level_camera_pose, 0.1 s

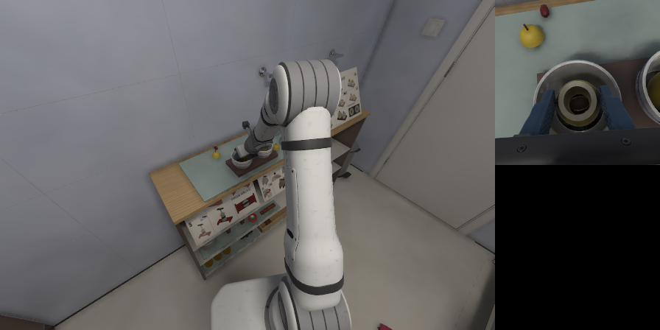R -25 587 672, -34 79 51, 84 1 54, 51. Camera 1472, 0 70 72, 100 0 0
R494647418466579551584501554051

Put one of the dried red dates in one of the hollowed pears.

R494647418467579551584501554060
